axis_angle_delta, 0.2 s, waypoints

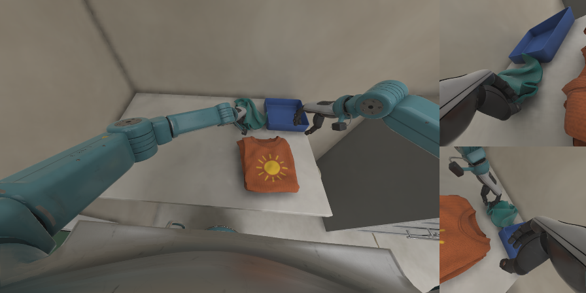R 511 -274 987, 0 0 -100, 87 50 0, 35, tips 15 22 124, 21 72 125, 4 72 125. L 612 -49 871, 17 -8 -98, -89 42 -18, 0, tips 17 -42 122, 21 -57 124, 5 -57 124. Base. Head 5 56. Camera 122 6 1402, 56 4 -83, 8 -100 0

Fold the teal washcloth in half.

right position: 0.0 0.0 0.0; gripper: 3.6; thumb: 0.0 0.0 0.0; index: 0.0 -0.1 0.0; middle: 0.0 0.0 0.0
left position: 0.0 0.6 0.6; rotation: -0.20 0.97 0.13 0.1; thumb: 0.1 -1.2 -0.5; index: 0.0 0.9 -0.3; middle: 0.0 0.3 -0.1
head: -0.1 0.0
